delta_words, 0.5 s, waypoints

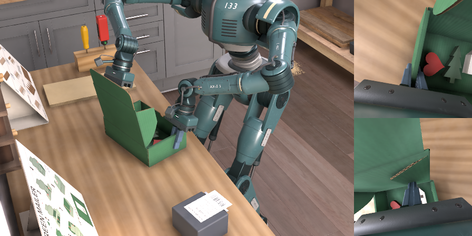R -244 922 1468, -28 88 -39, -65 13 75, 0. L -35 1039 1388, -27 94 -21, -65 -1 76, 9. Base. Camera 1877, -1 56 83, 100 2 0

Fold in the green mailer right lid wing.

R left 10 near 10 tipaway 0 open 1 L away 1 cw 1 close 3 B500500500
